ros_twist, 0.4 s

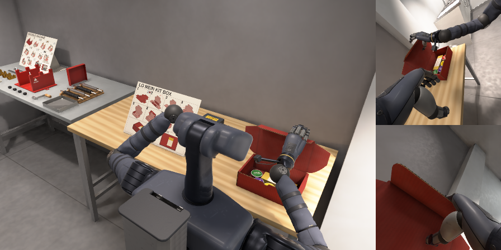R 703 -45 1033, 95 5 -31, 31 1 95, 83, tips 15 -2 124, 21 96 125, 4 96 125, -12 96 122, -28 97 106. L 418 223 984, 6 -7 -100, -64 76 -10, 66, tips 15 -6 124, 21 -87 125, 4 -87 125, -12 -88 122, -28 -90 109. Base. Camera -426 -312 1696, 70 51 -50, 60 -80 2

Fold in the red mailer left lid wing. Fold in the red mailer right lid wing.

right_twist: {linear: {x: -0.145, y: -0.050, z: 0.078}, angular: {x: 0.00, y: 0.00, z: 0.00}}
right_gripper: {position: 0.083}
right_thumb: {thumb_x: 0.000, thumb_y: 0.000, thumb_z: 0.000}
right_index: {index_x: 0.000, index_y: 0.000, index_z: 0.000}
right_middle: {middle_x: 0.000, middle_y: 0.000, middle_z: 0.000}
right_ring: {ring_x: 0.000, ring_y: 0.000, ring_z: 0.000}
right_little: {little_x: 0.001, little_y: -0.004, little_z: 0.002}
left_twist: {linear: {x: 0.000, y: 0.000, z: 0.000}, angular: {x: 0.00, y: 0.00, z: 0.00}}
left_gripper: {position: 0.066}
left_thumb: {thumb_x: 0.000, thumb_y: 0.000, thumb_z: 0.000}
left_index: {index_x: 0.000, index_y: 0.000, index_z: 0.000}
left_middle: {middle_x: 0.000, middle_y: 0.000, middle_z: 0.000}
left_ring: {ring_x: 0.000, ring_y: 0.000, ring_z: 0.000}
left_little: {little_x: 0.000, little_y: 0.000, little_z: 0.000}
cmd_vel: {linear: {x: 0.000, y: 0.000}, angular: {z: 0.000}}
